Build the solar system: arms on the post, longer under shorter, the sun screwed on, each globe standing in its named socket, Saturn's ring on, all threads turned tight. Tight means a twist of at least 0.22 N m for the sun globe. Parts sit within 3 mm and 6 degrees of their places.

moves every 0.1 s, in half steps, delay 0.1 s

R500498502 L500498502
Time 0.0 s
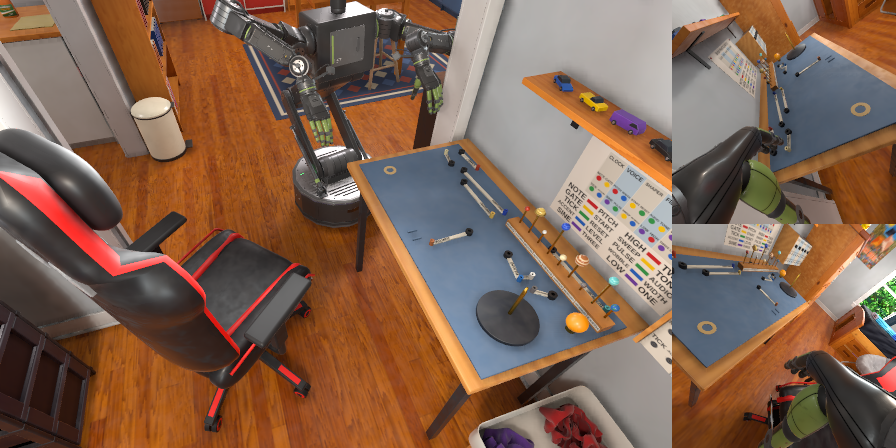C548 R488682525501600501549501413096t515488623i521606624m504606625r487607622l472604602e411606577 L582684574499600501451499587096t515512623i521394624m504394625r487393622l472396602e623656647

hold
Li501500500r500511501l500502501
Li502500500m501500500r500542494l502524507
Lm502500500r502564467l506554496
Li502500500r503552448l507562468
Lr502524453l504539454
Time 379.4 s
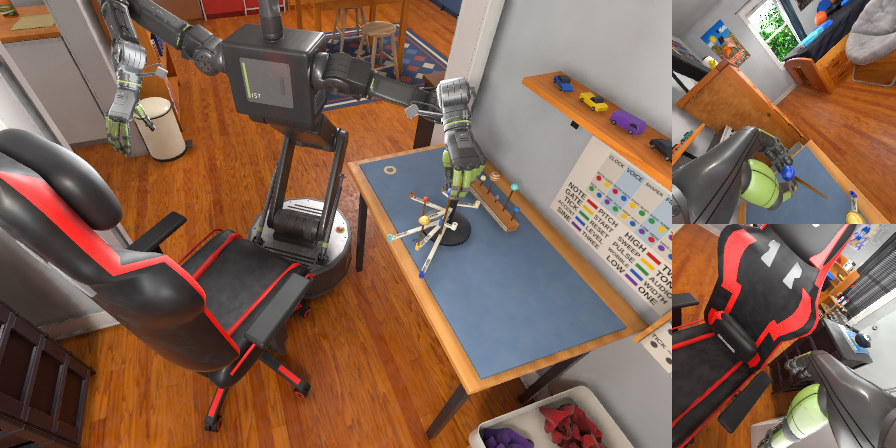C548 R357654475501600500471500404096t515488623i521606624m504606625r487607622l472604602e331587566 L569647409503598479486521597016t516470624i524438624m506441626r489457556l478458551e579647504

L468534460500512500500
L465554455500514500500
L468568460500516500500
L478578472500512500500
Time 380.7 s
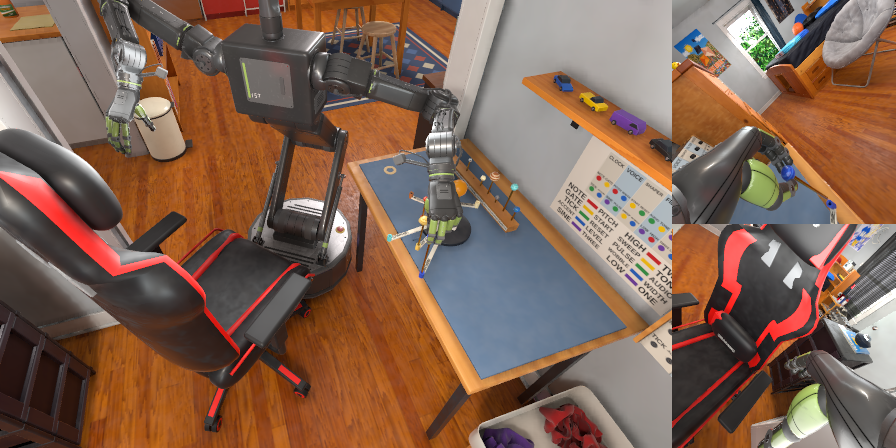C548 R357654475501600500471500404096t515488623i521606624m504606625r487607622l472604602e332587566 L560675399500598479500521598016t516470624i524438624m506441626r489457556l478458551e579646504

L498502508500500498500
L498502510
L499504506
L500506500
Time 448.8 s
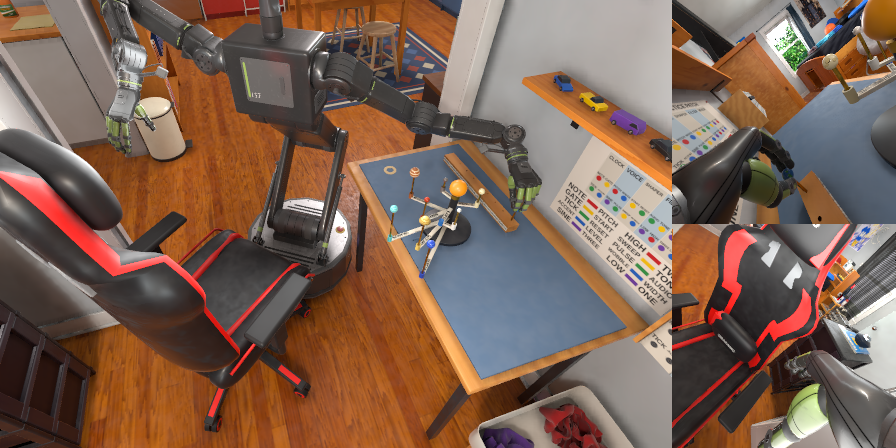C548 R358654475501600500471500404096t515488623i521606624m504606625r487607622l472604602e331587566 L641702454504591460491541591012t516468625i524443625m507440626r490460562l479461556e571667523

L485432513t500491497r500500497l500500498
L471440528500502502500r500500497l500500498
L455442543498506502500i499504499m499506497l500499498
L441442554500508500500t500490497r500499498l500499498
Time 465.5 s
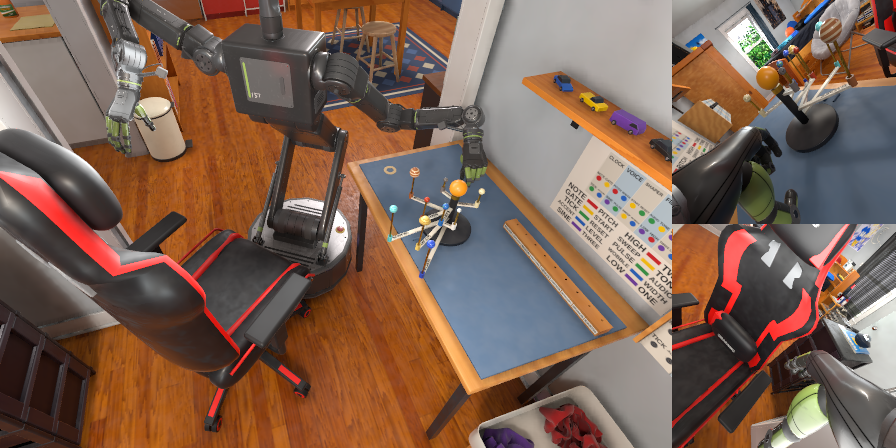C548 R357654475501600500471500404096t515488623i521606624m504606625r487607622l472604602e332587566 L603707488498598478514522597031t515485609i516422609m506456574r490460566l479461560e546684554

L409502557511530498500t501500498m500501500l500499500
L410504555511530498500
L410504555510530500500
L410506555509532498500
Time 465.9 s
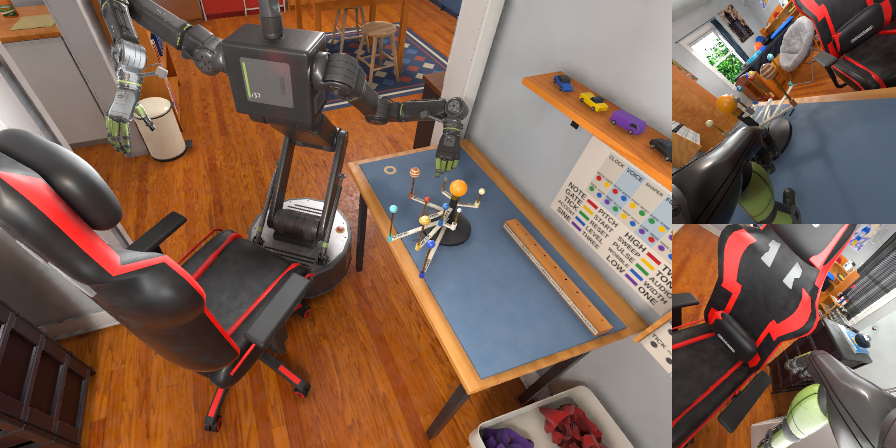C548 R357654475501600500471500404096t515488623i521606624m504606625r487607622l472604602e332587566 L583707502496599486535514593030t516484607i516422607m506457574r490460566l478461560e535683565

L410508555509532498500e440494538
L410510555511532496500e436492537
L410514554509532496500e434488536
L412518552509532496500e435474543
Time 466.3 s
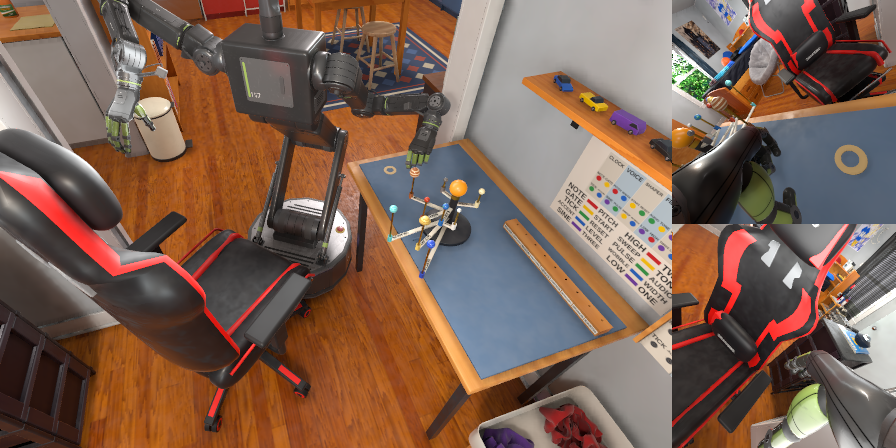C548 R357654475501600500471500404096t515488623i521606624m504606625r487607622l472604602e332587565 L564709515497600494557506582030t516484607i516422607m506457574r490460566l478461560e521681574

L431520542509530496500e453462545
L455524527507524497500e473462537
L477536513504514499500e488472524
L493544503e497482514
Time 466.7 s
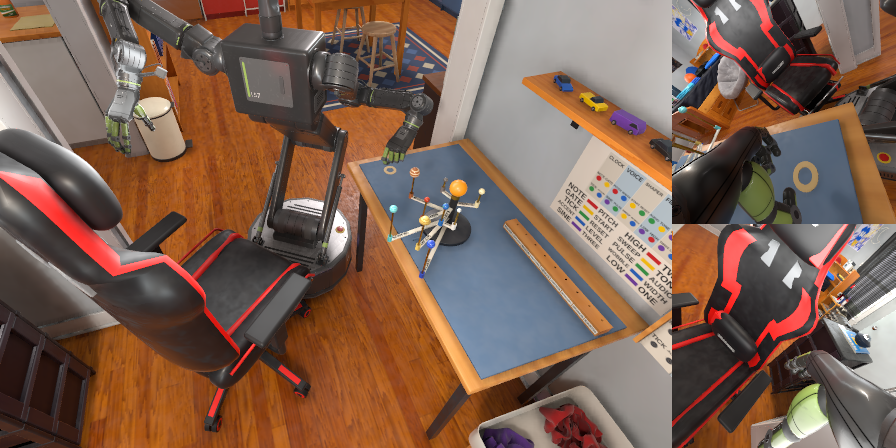C548 R357654475501600500471500404096t515488623i521606624m504606625r487607622l472604602e331587565 L551714524500600500572500570030t516484607i516422607m506457574r490460566l478461560e513674582

L500530498e501492506
hold
hold
hold
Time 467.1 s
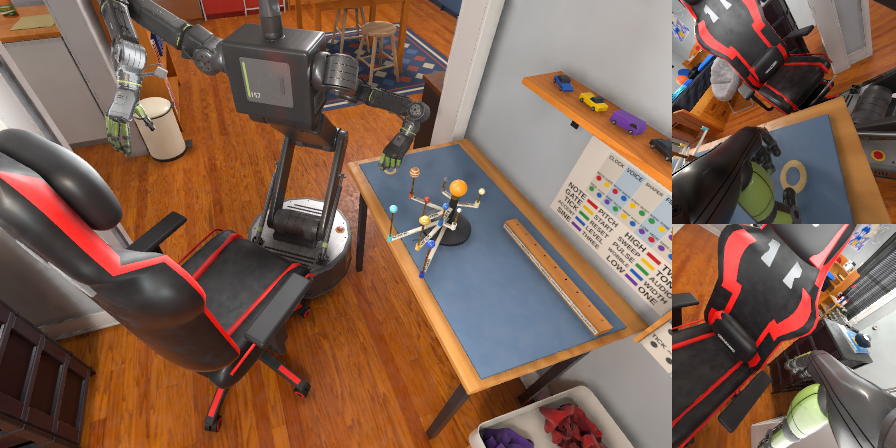C548 R357654475501600500471500404096t515488623i521606624m504606625r487607622l472604602e332587565 L550720524500600500572500569030t516484607i516422607m506457574r490460566l478461560e514673583

L500500498
L500506500e501492506
L500508500e504486509
L502508500e504486509
L500508500e504486509
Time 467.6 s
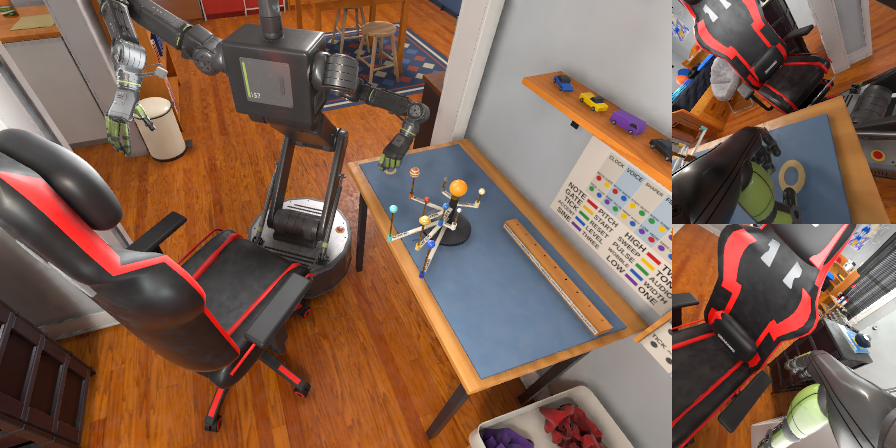C548 R357654475501600500471500404096t515488623i521606624m504606625r487607622l472604602e332587566 L550721524500600500572500569030t516484607i516422607m506457574r490460566l478461560e514671584

L500510502e502486509
L500510500e502486509
L500508500e505488507
L500508500e505488507
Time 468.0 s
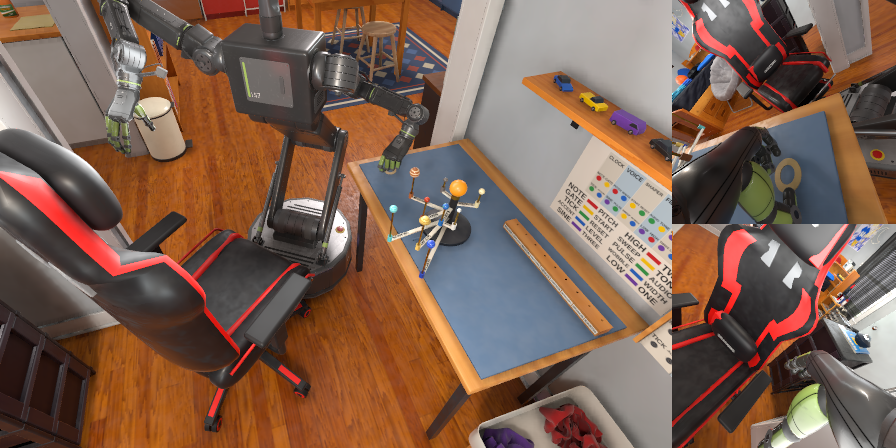C548 R357654475501600500471500404096t515488623i521606624m504606625r487607622l472604602e332587565 L550723525500600500572500569030t516484607i516422607m506457574r490460566l478461560e515668586

L500508498e507488506
L500508498e507488506
L500510498e507488506
L500510498e507488506
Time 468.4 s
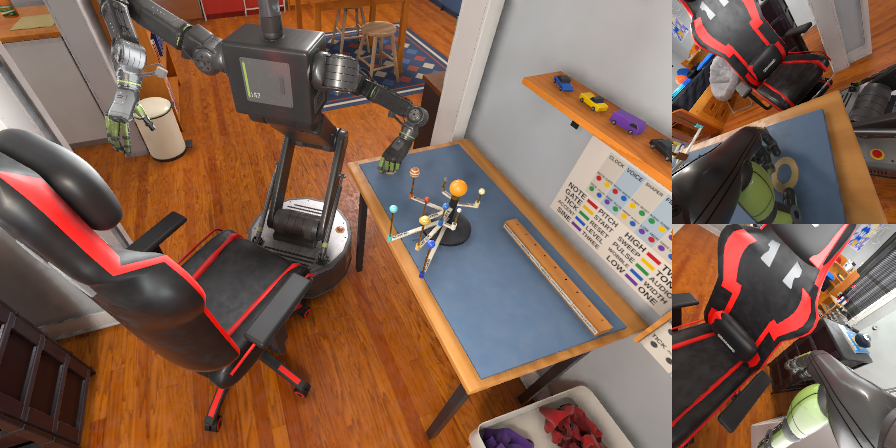C548 R357654475501600500471500404096t515488623i521606624m504606625r487607622l472604602e332587565 L550725525500600500572500569030t516484607i516422607m506457574r490460566l478461560e517665587

L500500498e498500500
Lt499500500
hold
hold
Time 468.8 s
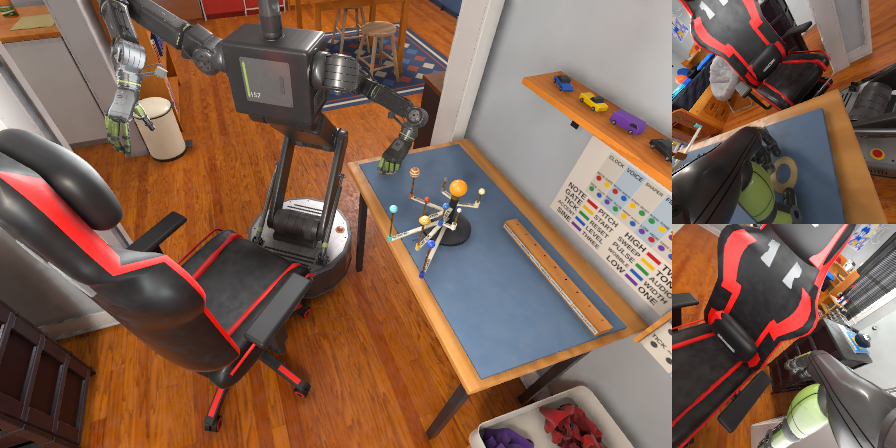C548 R357654475501600500471500404096t515488623i521606624m504606625r487607622l472604602e331586565 L550725525500600500572500569030t516484607i516422607m506457574r490460566l478461560e517665587

hold
Li499500500
Lt500501500
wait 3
L502502498t501499500i500502501
Lt501495500i501505501
hold
Lt501495500i501505500
Li500505500
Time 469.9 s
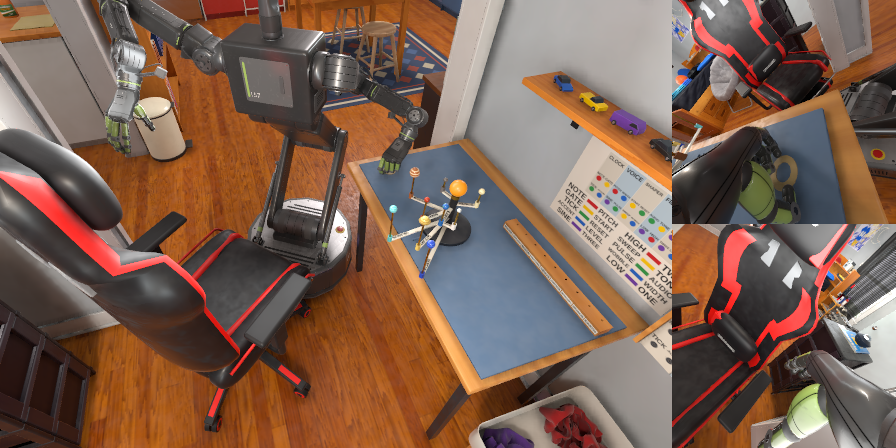C548 R357654475501600500470500404096t515488623i521606624m504606625r487607622l472604602e331587565 L550725524500600500572500569024t517479607i517425608m506457574r490460566l478461560e517666587

Lt500499500i500503500
Lt499500499i500503499m500500499
Lt499498499i500504499m500500497r500500497l501500497
Li501504499
Lt500497499m500500497r500500497
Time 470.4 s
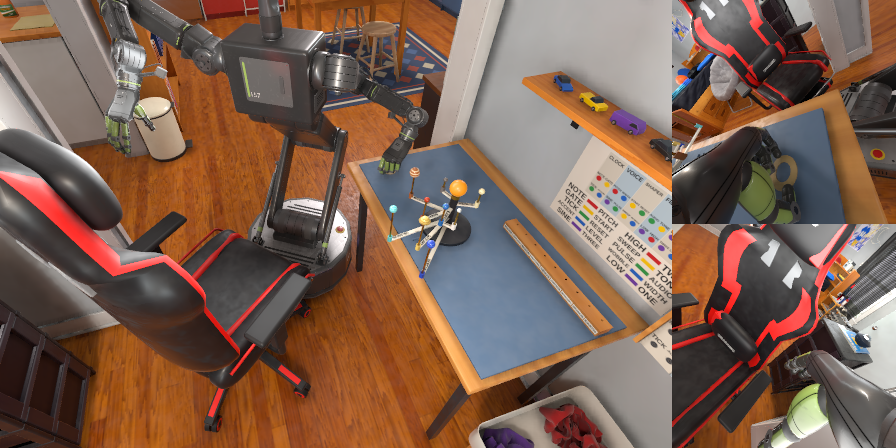C548 R357654475501600500471500404096t515488623i521606624m504606625r487607622l472604602e331587565 L550725525500600500572500569024t516480607i516425607m506457573r490460564l479461558e517666587

Lm500500497r500500497l500500498
Lm500500497l500500498
Li500504499m500500497r500500497l500500498
L500502500m500500497r500500497l501499498
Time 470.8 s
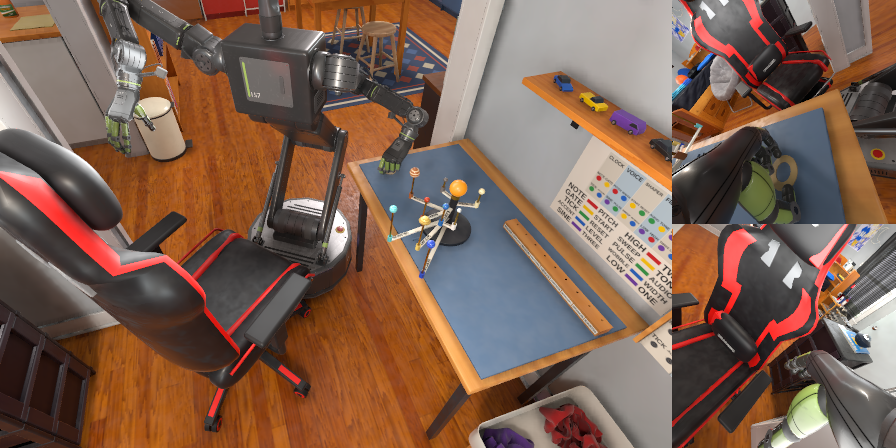C548 R357654475501600500471500404096t515488623i521606624m504606625r487607622l472604602e331587565 L550725525500600500572500569024t516480607i516425607m506457568r490460560l479460555e517666587

hold
Lm500500497r500499498l500499498
L500500498
L500496498
L500492498m500499499r500498499e506484508
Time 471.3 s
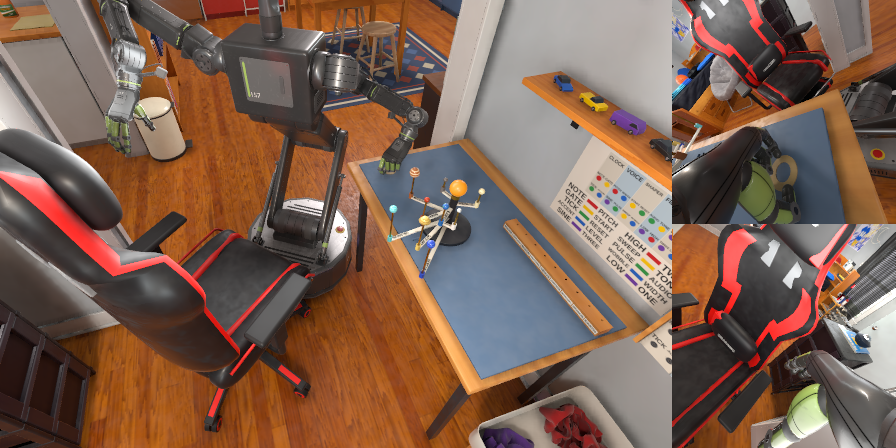C548 R357654475501600500471500404096t515488623i521606624m504606625r487607622l472604602e331587565 L550725525500600500572500569024t516480606i516426607m506457565r490459558l478459553e517665587

L500486498e510476510
L500482500e508476510
L500470498e502484509
L500454498e497492505
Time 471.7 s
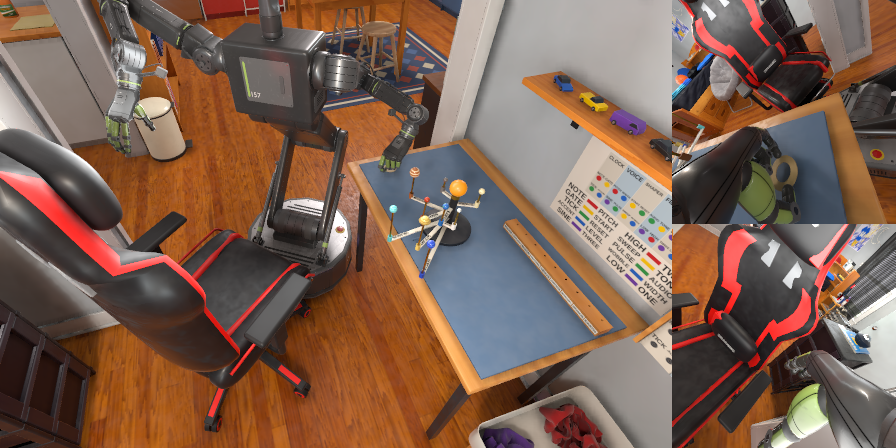C548 R357654475501600500471500404096t515488623i521606624m504606625r487607622l472604602e331587565 L550721525500600500572500569025t516480606i516426607m506456564r490457557l478459552e519661589

L500446500e493496505
L500450500e495496503
L500468498e498498502
L500488498
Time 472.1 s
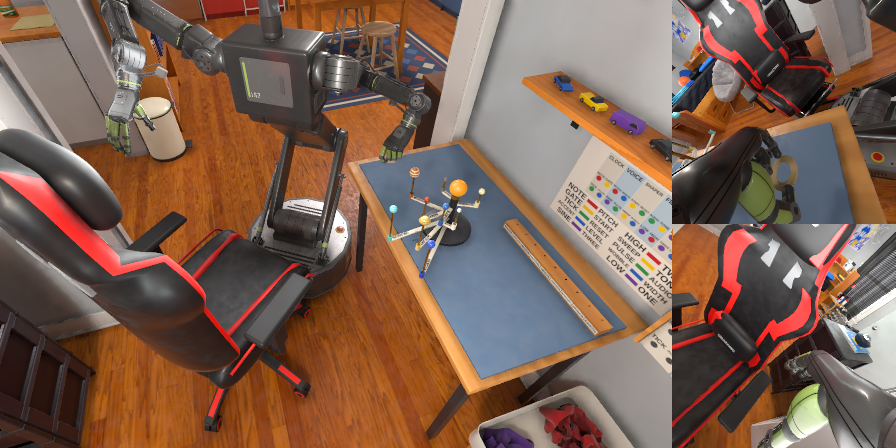C548 R357654475501600500471500404096t515488623i521606624m504606625r487607622l472604602e332586565 L550711525500600500572500569025t516480606i516426607m506456564r490457557l478459552e518660589

hold
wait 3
L501500496
hold
hold
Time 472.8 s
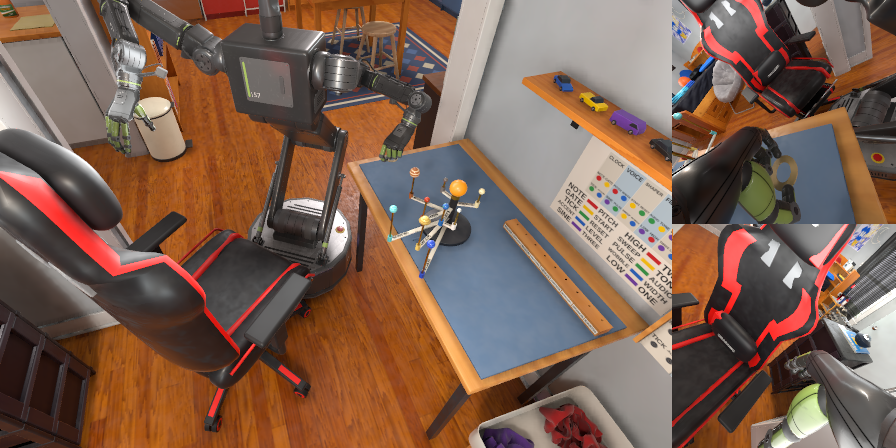C548 R357654475501600500471500404096t515488623i521606624m504606625r487607622l472604602e331587565 L550711525500600500572500569025t516480606i516426607m506456564r490457557l478459552e518660589

hold
Le495514495
Le487532487
Le484540482
hold
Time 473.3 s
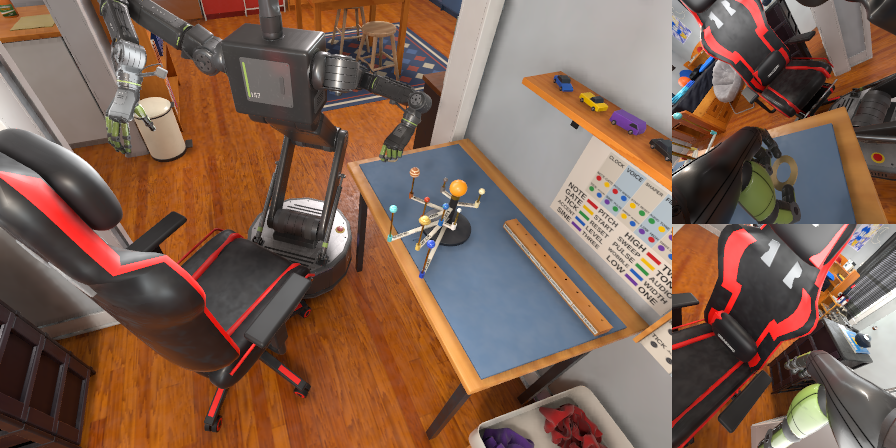C548 R357654475501600500471500404096t515488623i521606624m504606625r487607622l472604602e331587565 L550711525500600500572500569025t516480606i516426607m506456564r490457557l478459552e516666587

hold
hold
L492472482e514478509
L482444461e528464514
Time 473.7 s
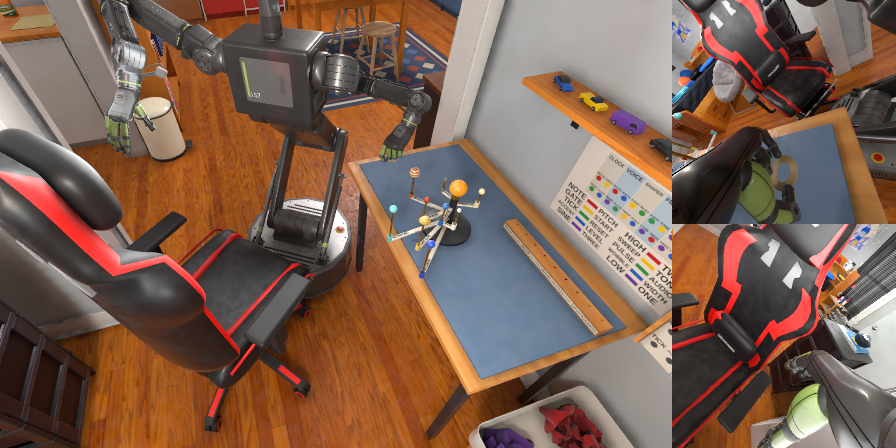C548 R357654475501600500471500404096t515488623i521606624m504606625r487607622l472604602e332587565 L550710524500600500572500569025t516480606i516426607m506456564r490457557l478459552e517665587

L475436437
L471438420e552514479
L471442409e560554450
L476446404e577560431
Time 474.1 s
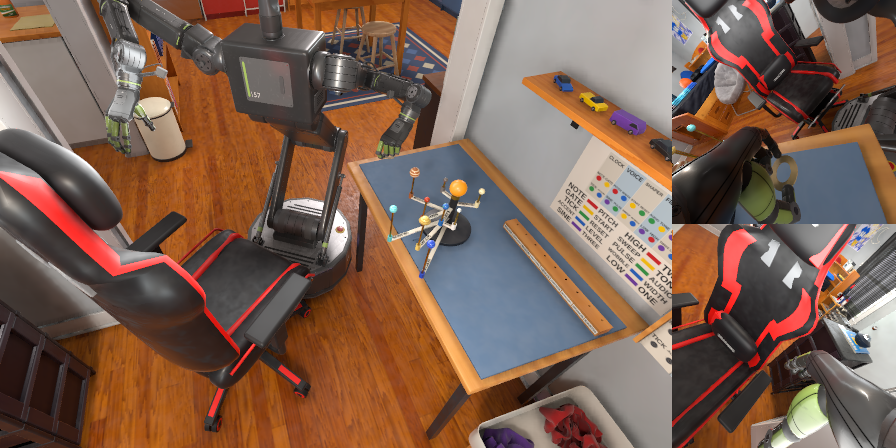C548 R357654475501600500471500404096t515488623i521606624m504606625r487607622l472604602e331586565 L544697510500600501572499569025t516480606i516426607m506456564r490457557l478459552e529667582

L483450402e594534429
L486454400
L490456397498496502500
L496458399498494502500e590504401
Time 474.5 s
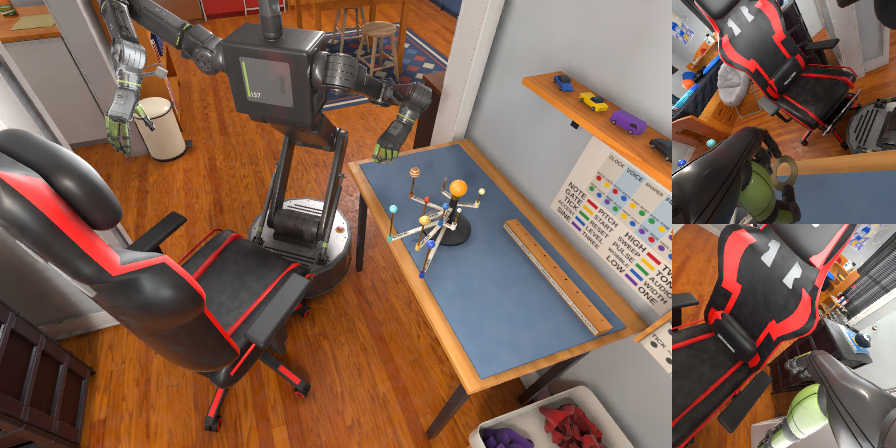C548 R357654475501600500471500404096t515488623i521606624m504606625r487607622l472604602e331586565 L540686488500600501572499569025t516480606i516426607m506456564r490457557l478459552e551670564

L502458398500494500500e579508385
L509460397498492500500
L514462394498492500500
L519466398500492500500
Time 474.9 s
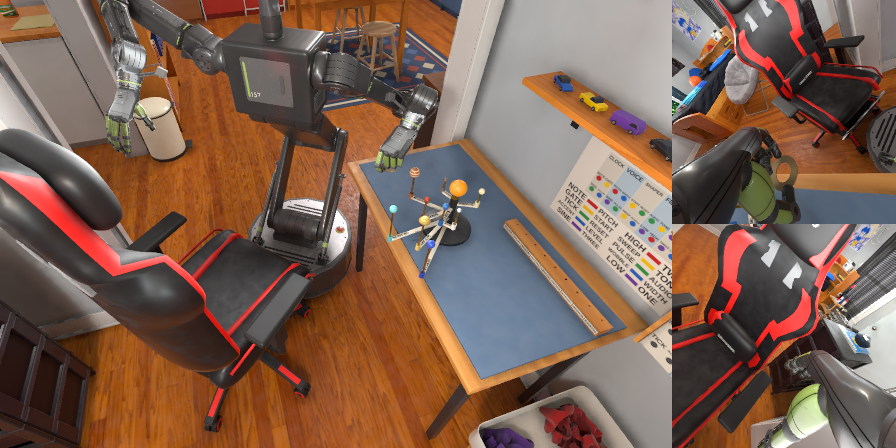C548 R357654475501600500471500404096t515488623i521606624m504606625r487607622l472604602e331586566 L541677466500600501569499573025t516480606i516426607m506456564r490457557l478459552e568668539

L527466397498490500500
L533470399498488500500
L539474400498488500500
L544480403498488500500
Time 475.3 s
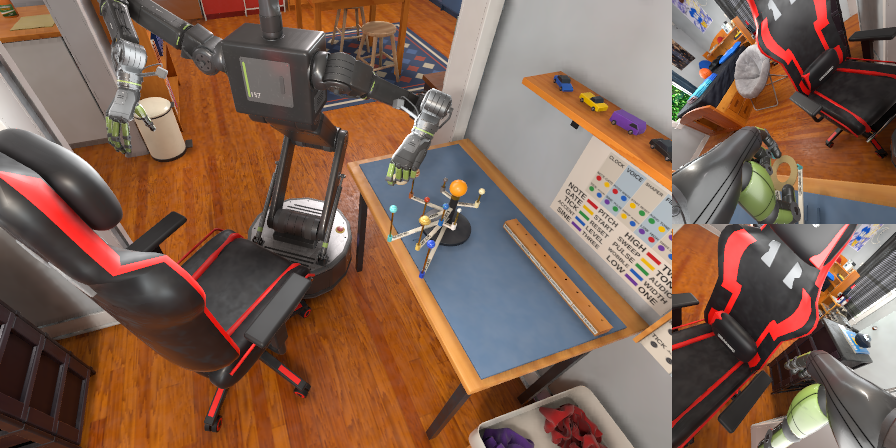C548 R357654475501600500470500404096t515488623i521606624m504606625r487607622l472604602e331586566 L547670443500600501563499578025t516480606i516426607m506456564r490457557l478459552e576657520

L552486407498488500500
L560492409498488500500
L559504419498488500500e510454457
L553518436498488500500
